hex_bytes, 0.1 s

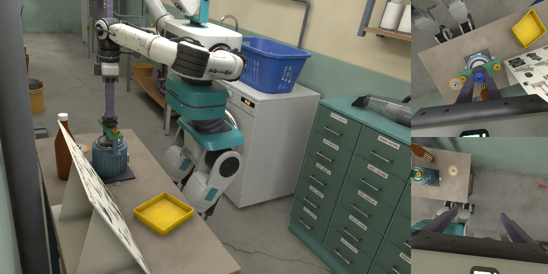R -389 227 1462, 0 100 0, -48 0 88, 128. L -264 434 1038, 0 100 0, 30 0 -96, 30. Base. Camera 1432, 5 43 90, 99 -11 0

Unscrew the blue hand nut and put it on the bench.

8008008008008008000008008008008067FF54BFF7800800800
